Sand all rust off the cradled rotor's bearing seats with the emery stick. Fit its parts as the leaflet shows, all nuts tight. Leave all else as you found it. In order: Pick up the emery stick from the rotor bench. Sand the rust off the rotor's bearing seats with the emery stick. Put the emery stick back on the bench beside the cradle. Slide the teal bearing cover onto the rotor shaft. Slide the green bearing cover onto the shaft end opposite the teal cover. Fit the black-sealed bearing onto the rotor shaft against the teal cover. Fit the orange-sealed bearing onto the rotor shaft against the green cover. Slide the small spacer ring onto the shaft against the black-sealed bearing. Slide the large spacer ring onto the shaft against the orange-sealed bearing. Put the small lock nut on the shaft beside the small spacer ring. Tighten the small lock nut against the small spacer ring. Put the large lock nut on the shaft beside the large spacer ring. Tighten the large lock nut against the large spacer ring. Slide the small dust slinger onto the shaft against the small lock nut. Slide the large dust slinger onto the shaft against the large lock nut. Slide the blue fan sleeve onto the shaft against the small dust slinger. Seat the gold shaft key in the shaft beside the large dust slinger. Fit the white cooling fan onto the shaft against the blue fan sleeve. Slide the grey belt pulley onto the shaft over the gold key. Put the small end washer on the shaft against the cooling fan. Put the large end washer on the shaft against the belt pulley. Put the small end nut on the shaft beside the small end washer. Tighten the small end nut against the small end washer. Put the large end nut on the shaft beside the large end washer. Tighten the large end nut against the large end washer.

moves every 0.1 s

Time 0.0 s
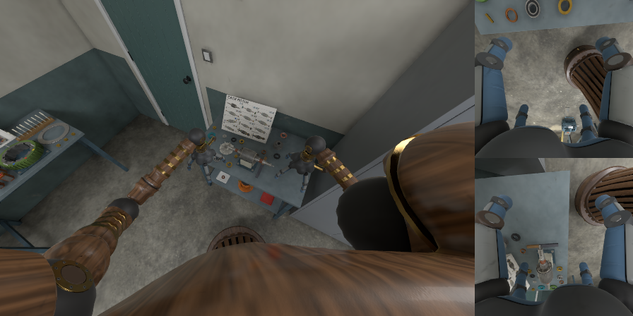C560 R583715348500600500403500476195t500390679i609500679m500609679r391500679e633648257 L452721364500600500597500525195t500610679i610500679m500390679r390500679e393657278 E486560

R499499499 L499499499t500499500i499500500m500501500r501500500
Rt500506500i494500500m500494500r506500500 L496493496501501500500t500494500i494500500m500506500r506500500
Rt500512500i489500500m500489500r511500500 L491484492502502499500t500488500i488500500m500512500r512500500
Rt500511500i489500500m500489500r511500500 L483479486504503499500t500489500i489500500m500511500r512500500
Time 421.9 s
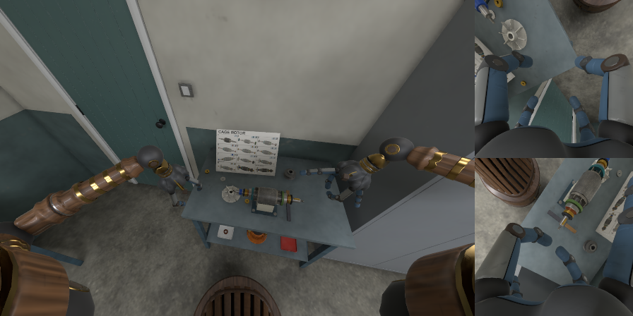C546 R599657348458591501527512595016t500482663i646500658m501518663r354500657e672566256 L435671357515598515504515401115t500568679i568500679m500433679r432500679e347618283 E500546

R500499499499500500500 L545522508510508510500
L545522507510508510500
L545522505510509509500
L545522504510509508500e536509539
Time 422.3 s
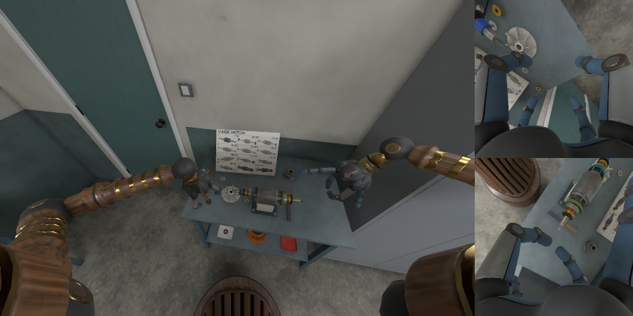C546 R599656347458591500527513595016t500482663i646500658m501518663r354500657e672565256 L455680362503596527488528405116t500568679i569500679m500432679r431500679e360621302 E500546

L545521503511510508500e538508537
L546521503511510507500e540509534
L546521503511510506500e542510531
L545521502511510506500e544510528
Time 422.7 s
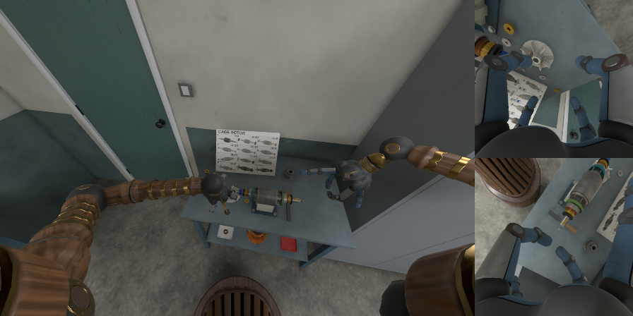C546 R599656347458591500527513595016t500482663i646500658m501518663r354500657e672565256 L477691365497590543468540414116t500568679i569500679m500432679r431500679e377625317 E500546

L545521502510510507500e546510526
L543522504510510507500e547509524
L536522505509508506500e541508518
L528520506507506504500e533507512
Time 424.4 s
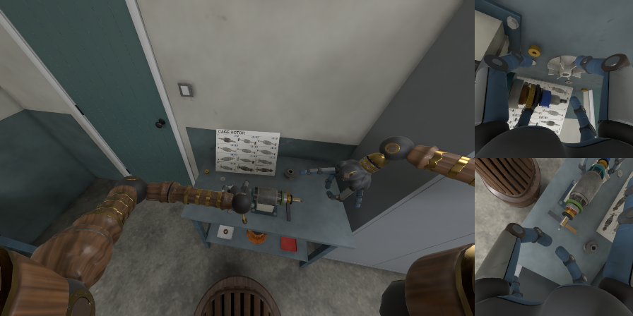C546 R599656347458591500527513595016t500482663i646500658m501518663r354500657e672565256 L500705370495580559449549429116t500568679i569500679m500432679r431500679e401630329 E500546

Rt500496503i499500502m499504503r502500502
Rt500476514i490500508m499523514r510500508
Rt500449520i477500516m500552520r523500516
Rt500431514i471500518m500574514r530500518
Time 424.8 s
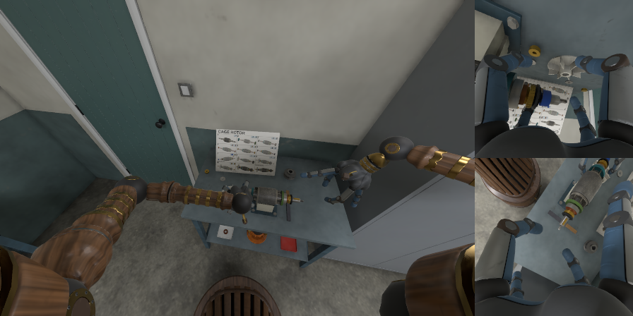C546 R599656347458591500527513595089t500444682i627500672m500553681r369500669e671565256 L500705370495580559449549429116t500568679i569500679m500432679r431500679e401630329 E500546

Rt500441503i482500510m500568502r526500514
Rt500459495i493500502m500543495r516500507
hold
hold
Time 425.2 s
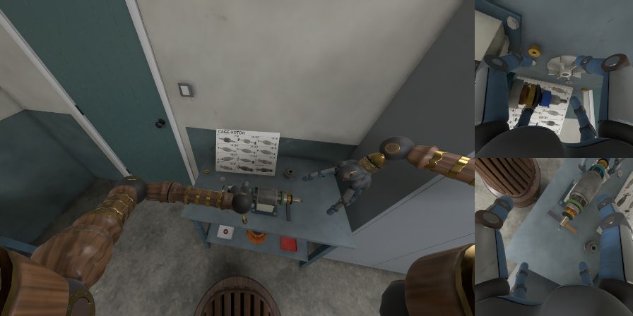C546 R599656347458591500527513595195t500393680i612500680m500607680r390500679e671565256 L500705370495580559449549429116t500568679i569500679m500432679r431500679e401630329 E500546

Ri498500499
Rt500503500i495500500m500499500r502500500 L499500499t500502500i501500500m500498500r499500500
Rt500512500i490500501m500493500r507500500 L498505504502500501500
Rt500512500i488500500m500489500r512500500 L497512511503500502500
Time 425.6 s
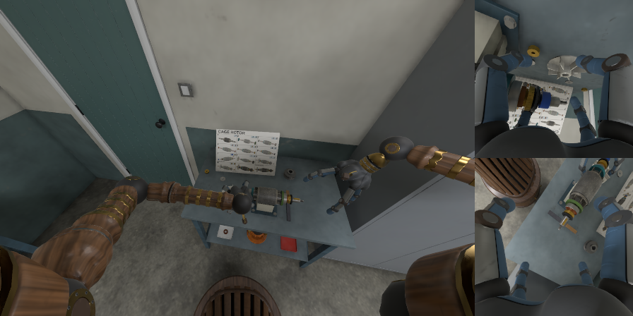C546 R599656347458591500527513595191t500396679i607500679m500606679r394500679e671565256 L500706371494580560448549430119t500569679i569500679m500431679r431500679e402630329 E500546

Rt500509500i489500500m500489500r511500500 L497516514503500502500
Rt500505500i489500500m500490500r511500500 L497517514502500501500e505501501
Rt500505500i489500500m500490500r511500500 L498513510
Rt500505500i489500500m500490500r511500500 L498507505
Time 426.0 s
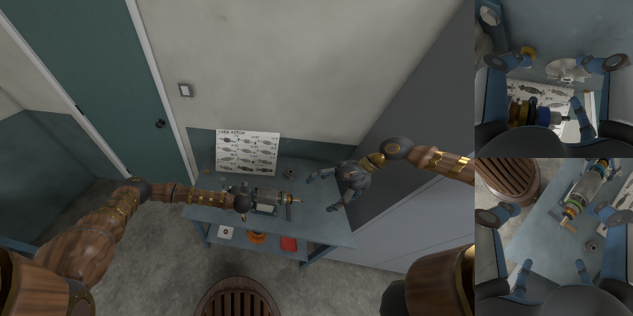C546 R599656347458591500527513595163t500408679i590500679m500590679r410500679e671565256 L499714377492578563447550431120t500570679i569500679m500430679r431500679e403631329 E500546

Rt500506500i489500500m500490500r511500500 L492503498
Rt500507500i489500500m500490500r511500500 L483501494
Rt500508500i489500500m500489500r511500500 L479500491
Rt500508500i489500500m500489500r511500500 L478500491e483495495
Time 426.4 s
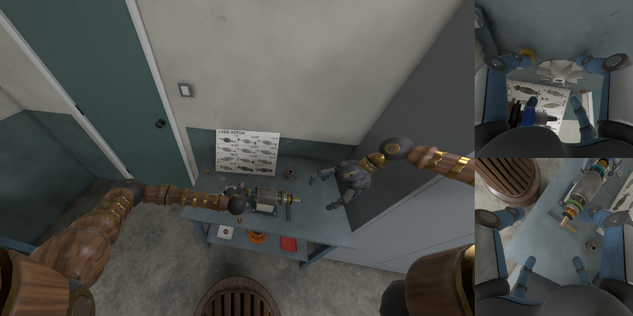C546 R598656347458591500527513595141t500417679i577500679m500578679r424500679e671565256 L492714375493578563448550431120t500570679i569498679m500430679r431500679e398631327 E500546

Rt500508500i489500500m500489500r511500500 L478500491i501502500e483494496
R499499499t500508500i488500500m500489500r512500500 L479500492i502503500e483495495
Rt500509500i488500500m500488500r512500500 L479500491e484496494
Rt500509500i488500500m500488500r512500500 L478500491501500501500e484495494
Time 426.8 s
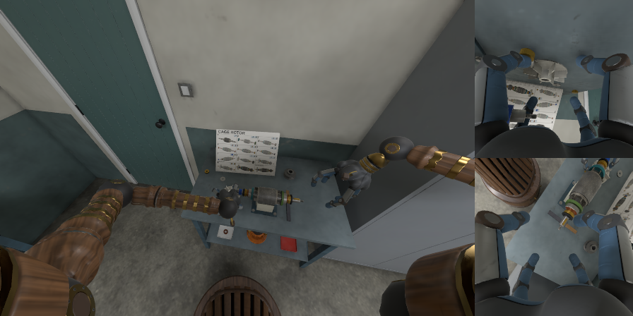C546 R599656347458591500527513595117t500427679i563500679m500564679r438500679e672565256 L484714371493578563448551432120t500570679i570499679m500430679r431500679e390629324 E500546

Rt500511500i495500500m500489500r506500500 L479500491i501504501
Rt500512500i494500500m500494500r506500500 L479500492
Rt500512500m500496500 L478500492
Rt500501499i495500499m500495499r505500499 L478501491
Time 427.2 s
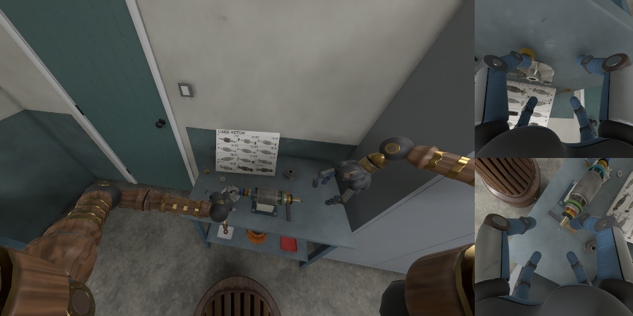C546 R599656347458591500527513595095t500442679i556500679m500556679r445500679e672565256 L475714368493577563448551432120t500570679i570499679m500430679r431500679e382627320 E500546

Rt500504499i491500498m500491498r509500498 L479501491i501504500
Rt500504500i499500500m500500499r500500499 L478501491e485491494
Rt500505500i497500500m500498500r502500500 L478500491i502505500e485490495
Ri504500501m500504501r496500501 L479501491
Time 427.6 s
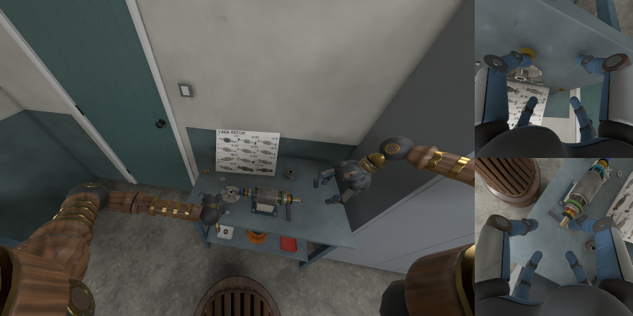C546 R599656347458591500527513595088t500445679i552500679m500552678r448500678e672566256 L467714365493577563448551432120t500570679i569500679m500430679r431500679e374624317 E500546

Rr497500501 L479501492
L478501492
L484500494
L493498497
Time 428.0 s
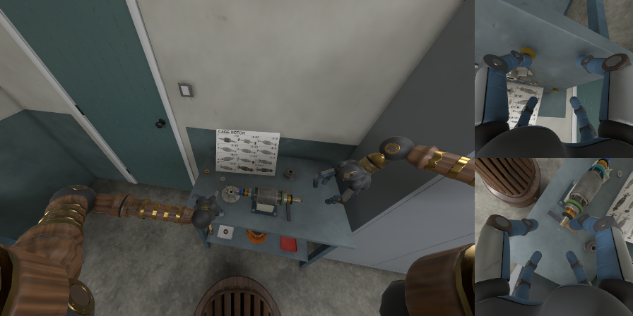C546 R599656348458591500527513595089t500445679i555500679m500554679r446500679e672566257 L460714362493577563448551432120t500570679i570501679m500430679r431500679e368621312 E500546

L499494499i502504500
L500490500
L499492499i500498500
L499497499i499497500
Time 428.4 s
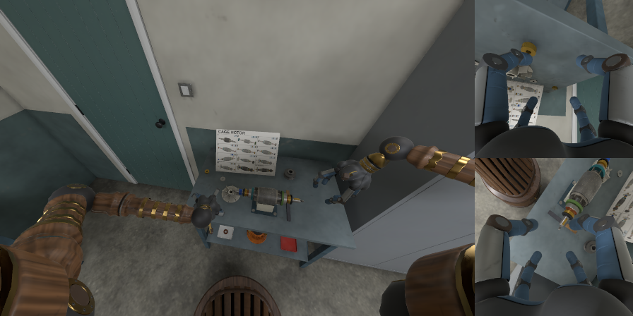C546 R599656347458591500527513595089t500445679i555500679m500554679r446500679e672565256 L459711361493577563447551432120t500570679i571502679m500430679r431500679e367620312 E500546

Li499497500
hold
Li499499500
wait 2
L500494497499500499500t500496500i496500500m500504500r504500500e500495503
L503488497497499499500t500490500i490500500m500510500r510500500e500493505
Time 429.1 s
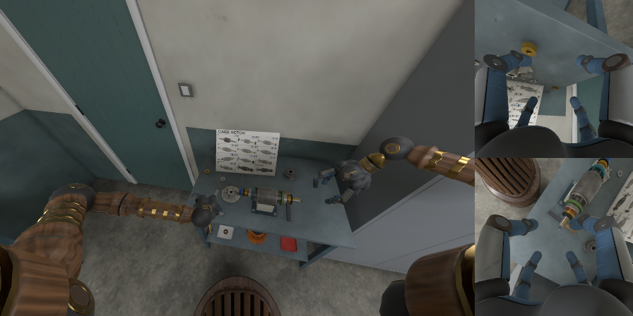C546 R599656347458591500527513595089t500445679i555500679m500554679r446500679e672565256 L460711361492577563447551432120t500570679i570500679m500430679r431500679e367619313 E500546

L508482506493497497500t500488500i488500500m500512500r512500500e503491508
L514478516488495495500t500488500i488500500m500512500r512500500e506489512
L517477523485493494500t500487500i488500500m500512500r512500500e509489516
L517479527485493494500t500487500i487500500m500512500r512500500e513490518
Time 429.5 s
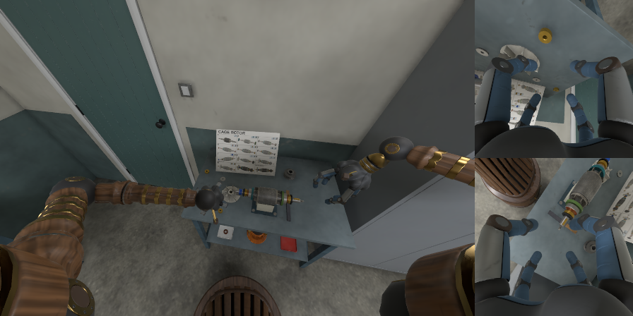C546 R599656348458591500527513595089t500445679i555500679m500554679r446500679e672566257 L464703366494585552454544423093t500556679i557500679m500443679r444500679e370615318 E500546

L517481529485493494500t500487500i487500500m500512500r512500500e516490519
L517483528485492495500t500487500i487500500m500512500r512500500
L518489525487493496500t500487500i487500500m500512500r512500500
L519496521488494496500t500494500i488500500m500512500r512500500
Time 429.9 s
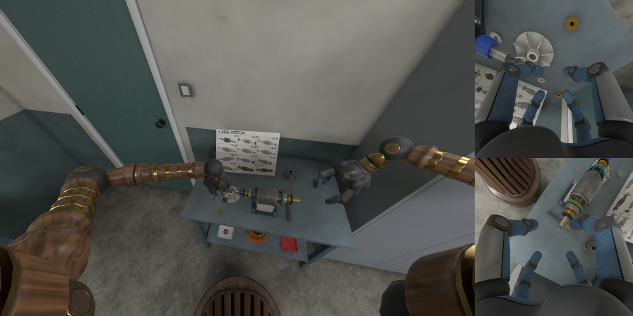C546 R599656347458591500527513595089t500445679i555500679m500554679r446500679e672565256 L472696377496595531467528410061t500539679i542500679m500458679r458500679e378612326 E500546

L522505517487493496500t500495500i494500500m500505500r505500500
L526513513486492497500i496500500m500505500r505500500e536509518
L526520510487492498500t500495498i495500497m500504498r504500498e539511516
L523524508488493498500t500499500i498500500m500503500r502500500e536514511
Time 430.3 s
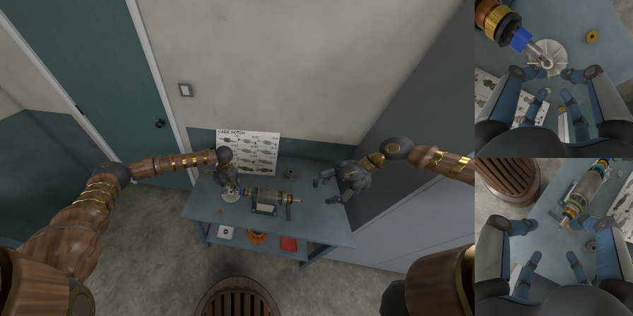C546 R599656347458591500527513595089t500445679i555500679m500554679r446500679e672565256 L484701384498600507480507402044t500531679i532500679m500467679r468500679e393615333 E500546

L514521505493496498500e524512505
L505514501497498499500i501500501
L499506499t500501500
hold
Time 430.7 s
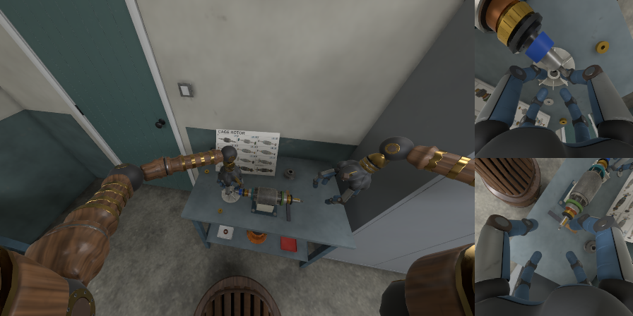C546 R598656347458591500527513595089t500445679i555500679m500554679r446500679e671565256 L488708385499600499484499401043t500531679i531500679m500468679r468500679e399619334 E500546

hold
hold
hold
L492500500t500501500i501500500m500499500r499500500
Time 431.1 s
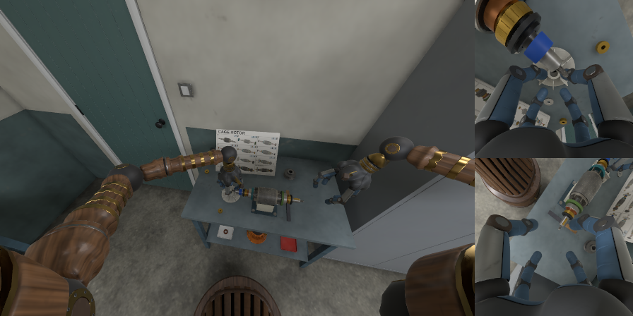C546 R599656347458591500527513595089t500445679i555500679m500554679r446500679e671565256 L488708385500600500484500401044t500532679i531500679m500468679r468500679e399619334 E500546

L484499501
L480499501i501500500
L481501501
L489508500
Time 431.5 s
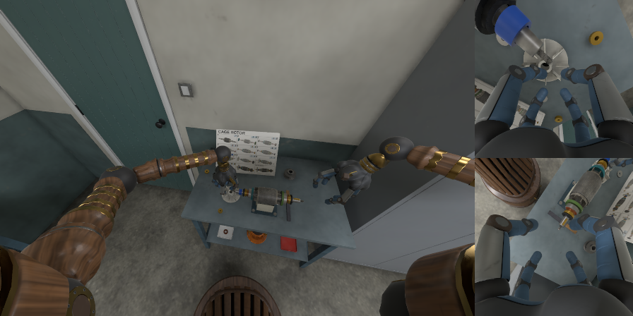C546 R599656347458591500527513595089t500445679i555500679m500554679r446500679e672565256 L481709386500600500484500401045t500533679i532500679m500468679r467500679e394620332 E500546

L496515500e503505499
L500519499e506506500
L499518500501500500500e506507499
L498514499e504506498
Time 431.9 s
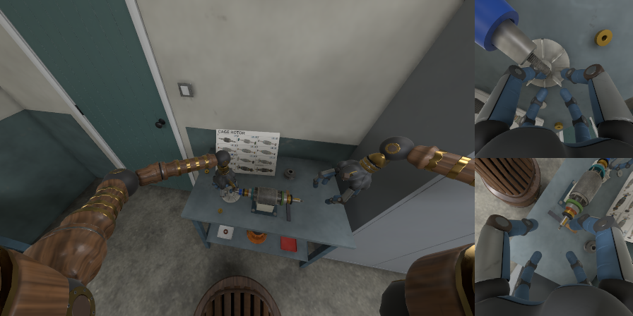C546 R599656347458591500527513595089t500445679i555500679m500554679r446500679e671565256 L480716387500600500484500401045t500533679i532500679m500468679r467500679e395622331 E500546

L498508498
L497503496
L496503494
L495502492
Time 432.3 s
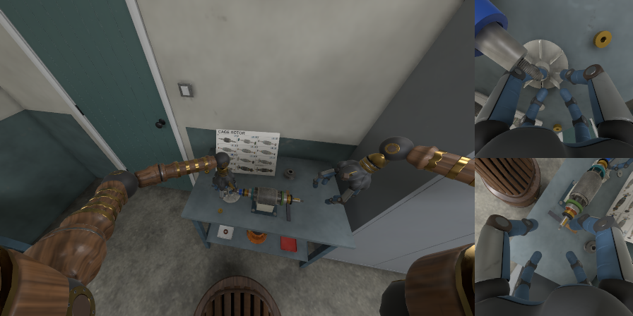C546 R599656347458591500527513595089t500445679i555500679m500554679r446500679e672565256 L479718385500600500484500401043t500530678i533500679m501468679r467500679e394623330 E500546

L495502492t500503501
L496500494
L497498496t500505502
L499492498
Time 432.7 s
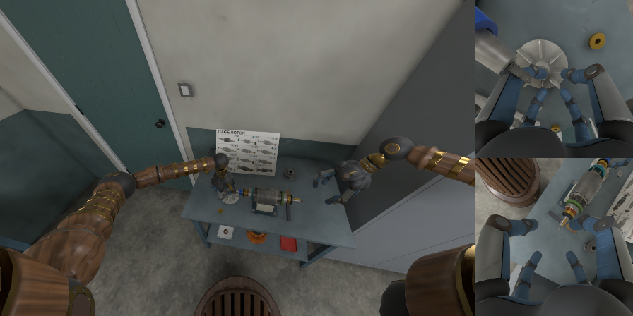C546 R599656347458591500527513595089t500445679i555500679m500554679r446500679e672565256 L478717384500600500484500401046t500533679i533500679m501468679r467500679e392624329 E500546

L500487499500499500500t500502501i499501500r501500500
L504488498500493500500t500496498i495500498m499505498r506500498
L509493498500487500500t500492497i490500496m499510496r510500496e508502503
L512496497500485500500t500498500i501500500m500500501r500500501e512504504
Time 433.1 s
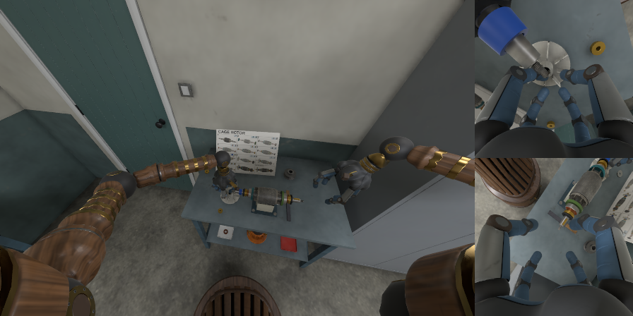C546 R599656347458591500527513595089t500445679i555500679m500554679r446500679e672565256 L481713383500600500497500400036t500529677i526500677m500474677r473500677e393623329 E500546

L512497497500485500500i504500502m500496502r496500502e511505503
L512497497500485500500m500495502r495500502
L510496498500486500500i502500501
L505497499500491500500
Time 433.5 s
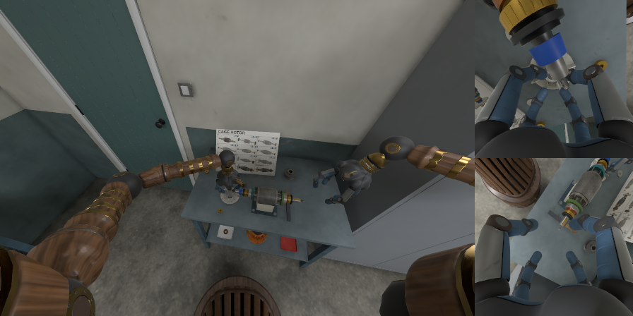C546 R599656347458591500527513595089t500445679i555500679m500554679r446500679e671565256 L486712383500600500518500402043t500531679i532500679m500469679r469500679e397625330 E500546

L501499499
hold
hold
hold
L499492498
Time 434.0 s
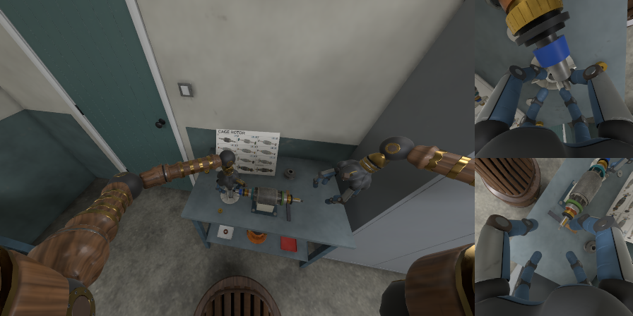C546 R599656347458591500527513595089t500445679i555500679m500554679r446500679e672565256 L486712382500600500519500402043t500531679i532500679m500469679r468500679e397626330 E500546

L498487497500500499500
L495492494501501498500
L492502490501502498500
L489512489500502497500e489505490
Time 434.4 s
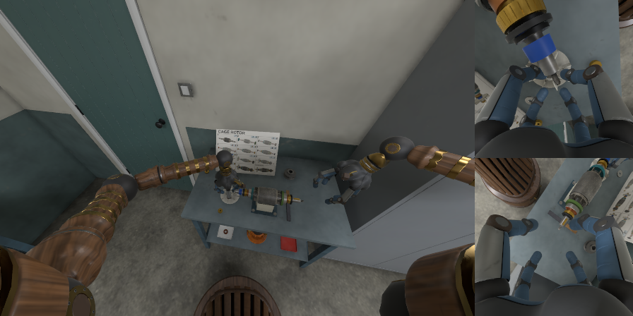C546 R598656347458591500527513595089t500445679i555500679m500554679r446500679e671565256 L485709380502600501518501402043t500531679i532500679m500469679r468500679e393626328 E500546

L490515491500502497500
L498501498500501500500
L508484506500499502500
L513480510500498502500
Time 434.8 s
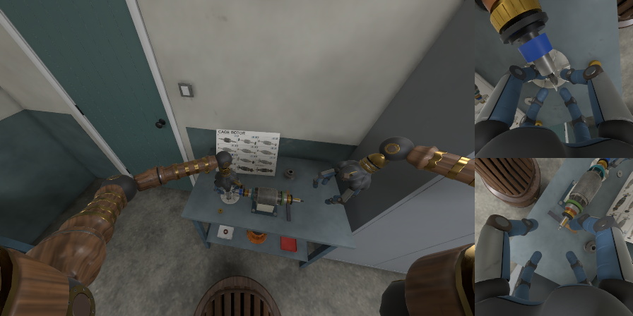C546 R599656347458591500527513595089t500445679i555500679m500554679r446500679e672566256 L485709381502600501517501402043t500531679i532500679m500469679r468500679e393626328 E500546

L512486508499498502500
L507495505
L501502501500499501500
L499503499
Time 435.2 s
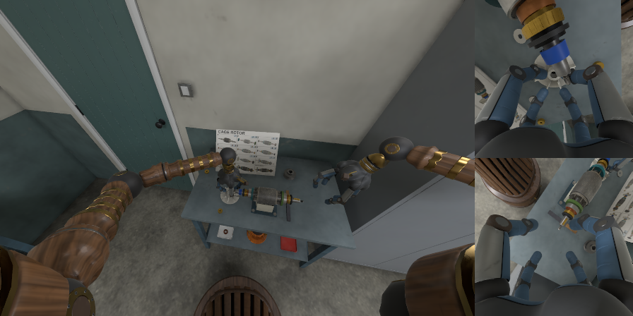C546 R598656347458591500527513595089t500445679i555500679m500554679r446500679e671565256 L488708383500600500519500402043t500531679i532500679m500469679r468500679e397625331 E500546

L499501499
hold
hold
hold
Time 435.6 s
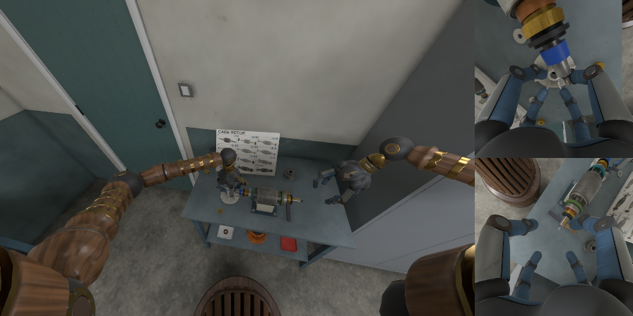C546 R599656347458591500527513595089t500445679i555500679m500554679r446500679e671565256 L488708383500600500519500402043t500531679i532500679m500469679r468500679e398625331 E500546

hold
hold
L497510499
L496520500e504507498
L497524500500499500500e506508498
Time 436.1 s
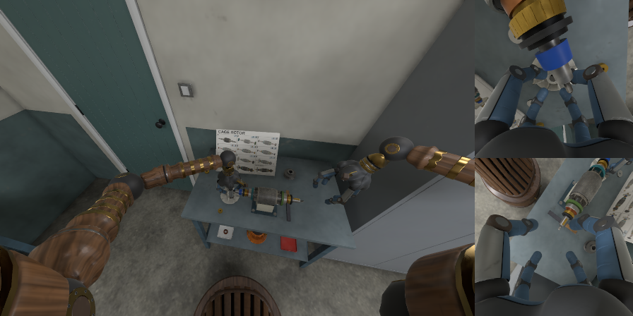C546 R599656347458591500527513595089t500445679i555500679m500554679r446500679e672565256 L487714383500600500520500402043t500531679i532500679m500469679r468500679e398626330 E500546

L498522500e506508498
L499516500
L499508499
hold
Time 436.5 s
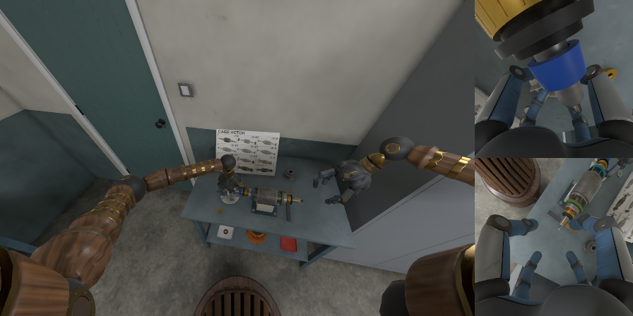C546 R599656347458591500527513595089t500445679i555500679m500554679r446500679e672565256 L487720383500600500520500402043t500531679i532500679m500469679r468500679e400629329 E500546

hold
hold
Lt500497500i497500500m500503500r503500500
Lt500492500i491500500m500508500r509500500
Lt500496500i497500500m500503500r503500500
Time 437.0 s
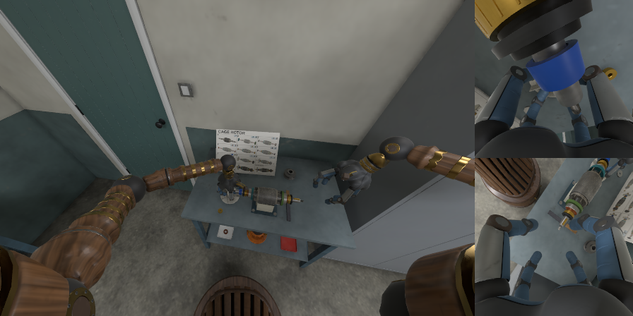C546 R599656347458591500527513595089t500445679i555500679m500554679r446500679e672565256 L487720383500600500520500402037t500528679i529500679m500471679r471500679e400629329 E500546

Lt500495498i492500497m500508497r508500497
Lt500488494i483500491m500517491r517500491
Lt500483491i475500487m500525487r525500487
Li478500488m500522488r522500488
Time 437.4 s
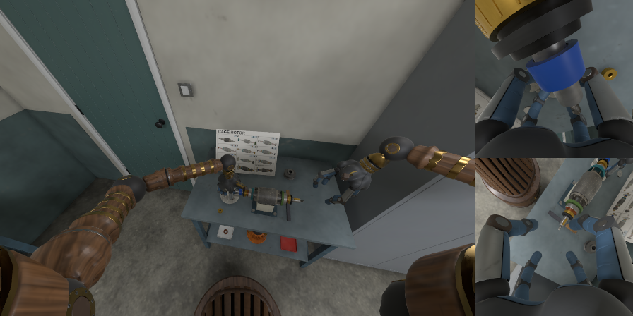C546 R599656347458591500527513595089t500445679i555500679m500554679r446500679e672565256 L487720383500600500520500402028t500524678i524500678m500476677r476500678e400629329 E500546

L499497499m500521489
L499495499
L499492499
L499489499
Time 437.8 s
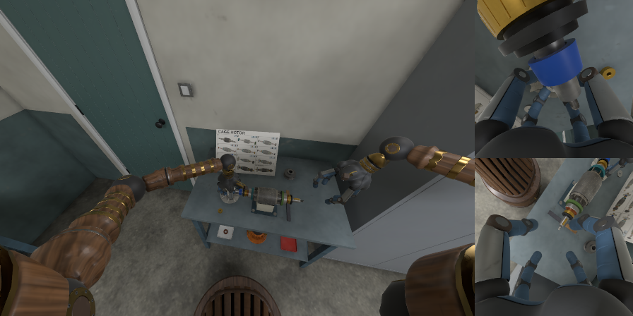C546 R599656347458591500527513595089t500445679i555500679m500554679r446500679e672565256 L487718383500600500520500402027t500524678i523500678m500477677r476500677e399629329 E500546

L499485499
L500484499
L499490499
L499496499
